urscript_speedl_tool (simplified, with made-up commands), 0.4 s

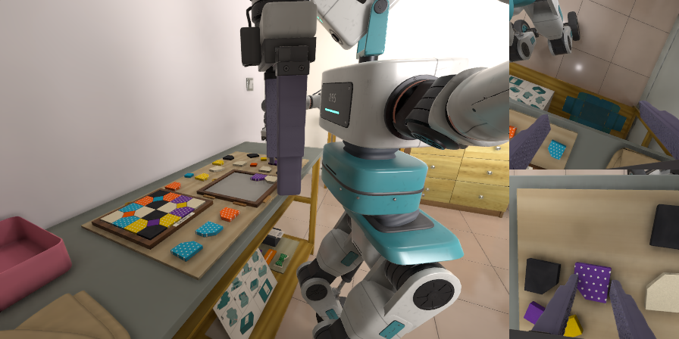R 88 340 1075, 9 99 14, -53 17 -83, 46. L 31 99 292, 0 100 0, 3 0 -100, 128. Base. Camera 1180, -1 34 94, 100 4 0

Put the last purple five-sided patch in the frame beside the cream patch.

right: speedl(in_tool([0.000, 0.006, 0.033, -0.01, 0.00, 0.01]), a=5)
right: rq_move(163)
left: speedl(in_tool([0.000, 0.000, 0.000, 0.00, 0.00, 0.00]), a=5)
left: rq_move(0)
set_base([0.000, 0.000, 0.000])
